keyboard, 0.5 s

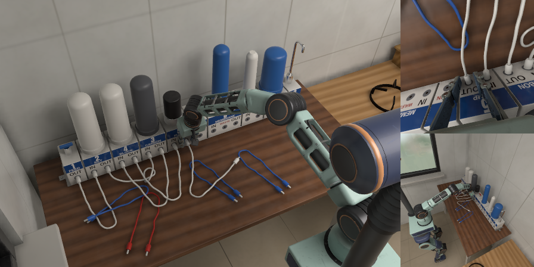R -61 1243 1100, -13 95 29, -91 0 -41, 37. Base. Camera 1298, -1 74 68, 100 1 0

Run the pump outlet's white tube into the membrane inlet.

> d6 r21 s8
